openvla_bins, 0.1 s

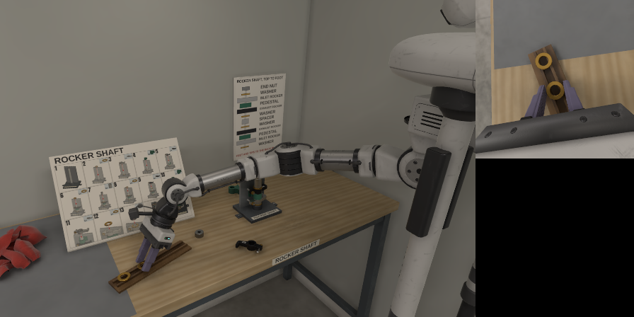R -268 296 927, -41 91 4, -61 -31 73, 33. Base. Camera 654, 1 -93 -38

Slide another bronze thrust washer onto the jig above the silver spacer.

128 128 128 128 128 128 60 128 128 128
